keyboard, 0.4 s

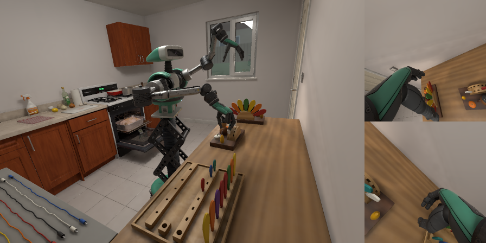R 204 342 847, -3 100 -7, 89 -1 -45, 28, tips 15 25 124, 24 68 125, 6 69 125, -10 41 66, -21 39 59. L 340 8 1213, 0 100 0, -97 0 24, 96, tips 15 12 123, 21 -106 124, 4 -106 125, -13 -107 122, -28 -104 102. Base. Camera 1402, -3 33 94, 100 8 0

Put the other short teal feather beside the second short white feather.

R> a44 f5 s81 i6 e1 l3
